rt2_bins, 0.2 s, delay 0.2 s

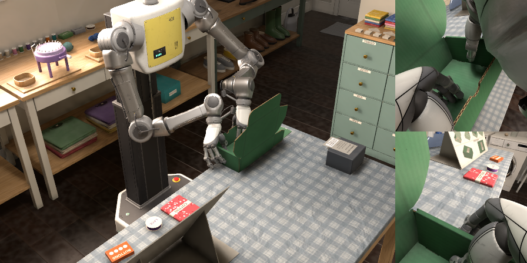R 565 -135 910, 42 14 -90, 14 -99 -8, 12, tips 16 35 133, 25 63 135, 7 62 134, -11 104 132. L 506 14 906, -20 -14 -97, -79 60 8, 85, tips 10 -1 134, 25 -101 135, 6 -104 136, -12 -104 131. Base. Camera 1544 -1327 2059, -57 61 -55, 74 67 -4

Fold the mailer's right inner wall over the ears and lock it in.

0 127 128 124 128 128 128 254 128 131 126 128 126 127 128 127 127 128 127 128 125 129 120 132 135 129 48 128 128 128 128 128 128 128 128 128 128 128 128 128 128 128
